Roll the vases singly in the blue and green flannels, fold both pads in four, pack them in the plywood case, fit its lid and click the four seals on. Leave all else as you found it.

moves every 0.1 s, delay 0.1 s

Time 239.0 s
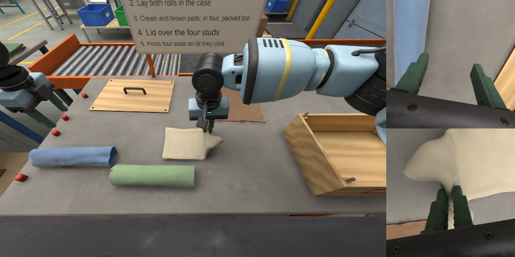C553 R513593322507600502400507500009e585527299 L392581325499600501499499600059e364533253 E500553

R480498500500500495500
R481500500500500495500
R489500500
R497500500501500499500
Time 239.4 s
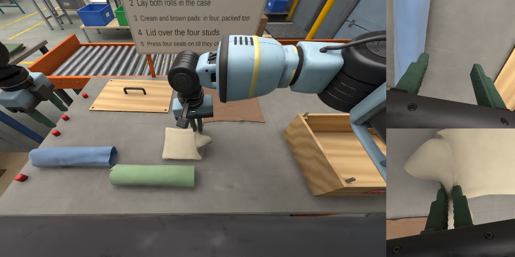C553 R505592322514599502401514500009e572526301 L392581325499600501499499600059e364533253 E500553

hold
hold
hold
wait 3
R492502500499500497500
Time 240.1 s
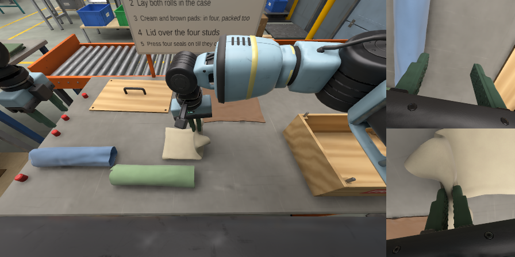C553 R505592322515599502401515500009e571526301 L392581325499600501499499600059e364533253 E500553

R484504500500500495500
R481505500500500494500
R483506500500500494500
R485507500500500495500e472501498
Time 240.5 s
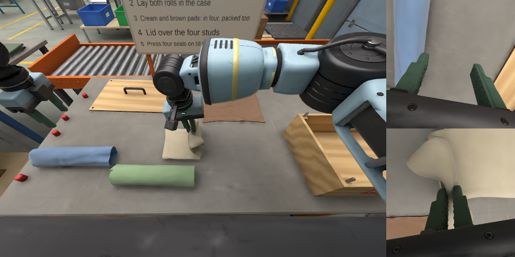C553 R500593322521598502402521500009e562527301 L392581325499600501499499600059e364533253 E500553

R486508500501500496500
R487509500501500496500
R489510500500500496500
R491510500500500496500
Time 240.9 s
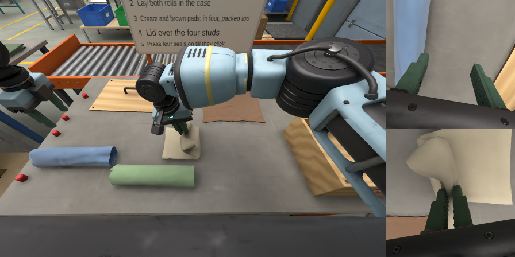C553 R493597322527596502404527500009e551529300 L392582325499600501499499600059e364533253 E500553

R493511500500500497500
R494510500500500498500
R495510500501500498500
R497510500
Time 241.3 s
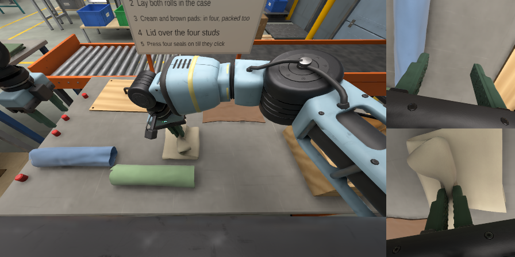C553 R489602322532595502405532500009e543533298 L392582325499600501499499600059e364533253 E500553

R498509501500500499500
R499508500
R499508500
hold
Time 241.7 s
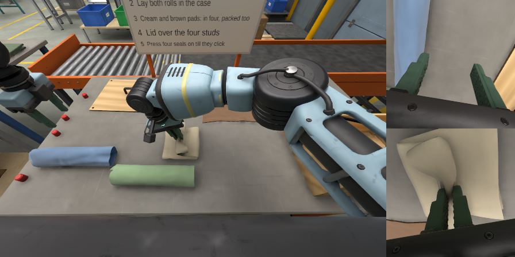C553 R489606322534594502406534500009e542535298 L392582325499600501499499600059e364533253 E500553

hold
R500500500
hold
R500500500500500500509
R499500500
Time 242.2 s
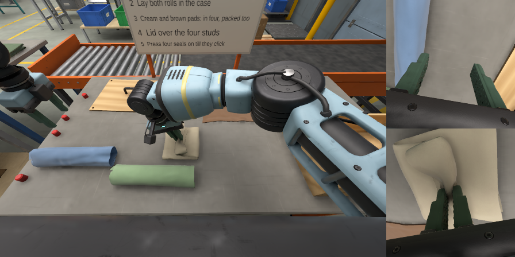C553 R488607322533594502406533500009e542536298 L392582325499600501499499600059e364533253 E500553

R497500500500500500517
R494500500500500504500
R493498500500500509504
R495493500500500512500
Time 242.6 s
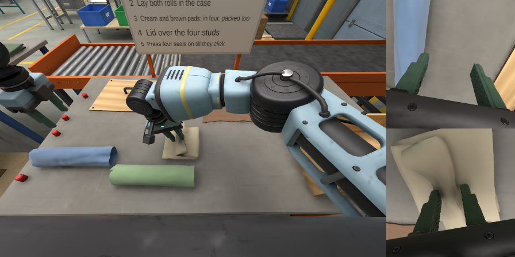C553 R487607322531595502405531500028e542536298 L392582325499600501499499600059e364533253 E500553

R497489500500500511500
R499488500500500508500e518491503
R501487499500500507494e516490503
R504486498499500507500
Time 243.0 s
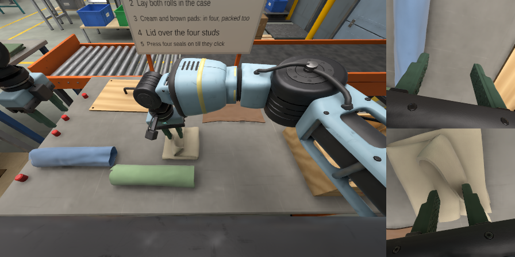C553 R485603322516599502401516500032e550534300 L392582325499600501499499600059e364533253 E500553

R507486498499500508496
R510491498500500508500
R512498497499500507496
R515501496499500506500
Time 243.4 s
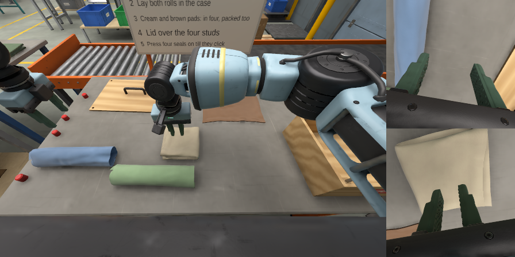C553 R488597321505600502400505500022e560531301 L392582325500600501499499600059e364533253 E500553

R517502496499500505497
R516502496499499505500
R515502496499499504500
R512502497499500503500
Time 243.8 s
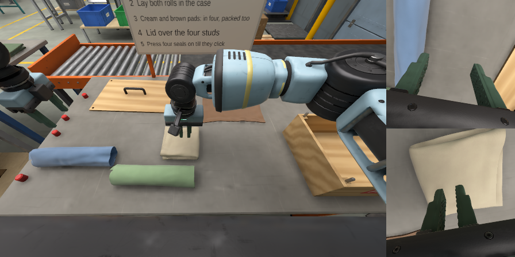C553 R495598319496600501400496499015e572533301 L392582325500600501499499600059e364533253 E500553

R508502499
R504501499
hold
R501500500500500500500
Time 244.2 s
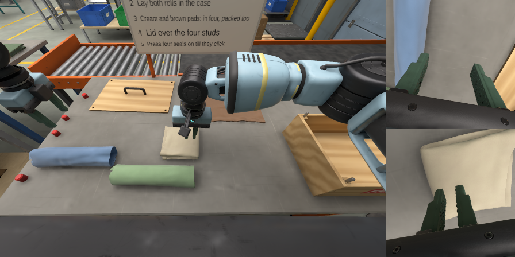C553 R499599319493600500400493499015e578534301 L392582325499600501499499600059e364533253 E500553

hold
R500500501500499500500 L501500500
R501499502500496500500e500496500 L507500502
R504497503500493499503 L515501504
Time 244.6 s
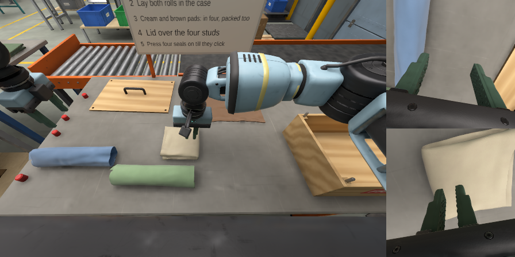C553 R499599319493600500400493498015e578534301 L392582325499600501499499600059e364533253 E500553

R507495506500489499500 L524501506
R508494508500485499505 L531501508500500500497
R508494509501484499500 L534502509
R508495509501484499503 L534503509
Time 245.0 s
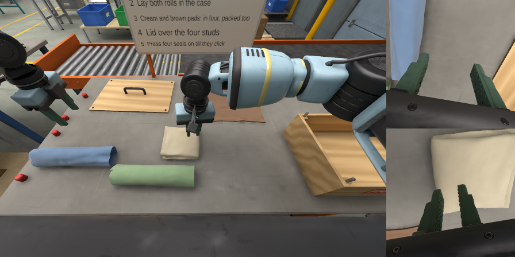C553 R502597321495600499402495482021e579532300 L402582327499600501499499600056e367533259 E500553

R509495509501484498500 L534503508e514498521
R508496509500484498500 L533503508500500499497e515497521
R508497509500484498500 L533503509e516498521
R509498510501484498505 L532504508
